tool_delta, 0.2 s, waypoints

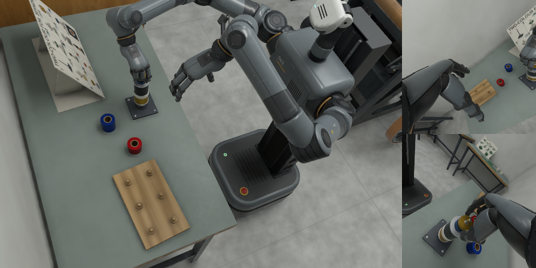R -78 1069 850, 0 100 -1, 58 -1 -81, 25, tips 16 17 123, 26 75 125, 6 44 75, -13 40 67. L 91 823 641, 0 100 0, 91 0 41, 96, tips 17 13 122, 29 -106 123, 6 -107 125, -18 -107 121. Base. Camera 2058, 12 86 50, 99 -14 0

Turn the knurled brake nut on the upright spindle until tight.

R500501500500501479479t500511500i499491500m500500500r500500499 L500501500 B500500500
